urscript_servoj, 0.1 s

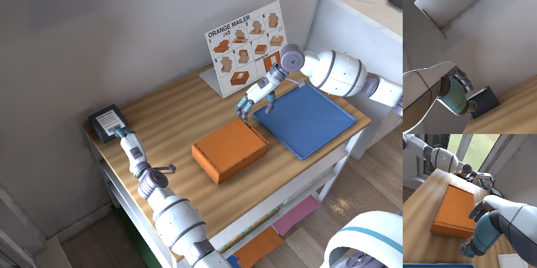R joints 64 43 -47 96 81 -72 -35, 698 -155 942, -2 0 -100, 31 95 0, 78, tips 21 9 153, 30 107 154, 6 107 154. L joints 39 15 -6 74 67 0 -51, 934 298 887, 84 -2 -54, -54 2 -84, 31, tips 21 -33 154, 30 -84 155, 6 -84 154. Torso joints 518. Base. Camera 102 579 1996, 48 -38 -79, -61 -80 1
servoj([1.1085, 0.7466, -0.8164, 1.6810, 1.4196, -1.2498, -0.6024]) # right
rq_move(88) # right
set_thumb([0.021, 0.009, 0.153]) # right
set_index([0.030, 0.107, 0.154]) # right
set_middle([0.006, 0.107, 0.154]) # right
servoj([0.6737, 0.2594, -0.1090, 1.2941, 1.1731, 0.0046, -0.8963]) # left
rq_move(189) # left
set_thumb([0.021, -0.033, 0.154]) # left
set_index([0.030, -0.084, 0.155]) # left
set_middle([0.006, -0.084, 0.154]) # left
set_torso([0.518])
set_base([0.000, 0.000, 0.0000])

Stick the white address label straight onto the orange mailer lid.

servoj([1.1399, 0.7339, -0.8194, 1.6136, 1.4939, -1.3134, -0.7473]) # right
rq_move(87) # right
servoj([0.7209, 0.2805, -0.1717, 1.2249, 1.1404, 0.0680, -0.8327]) # left
set_thumb([0.021, -0.033, 0.153]) # left
set_index([0.030, -0.083, 0.154]) # left
set_middle([0.006, -0.083, 0.154]) # left
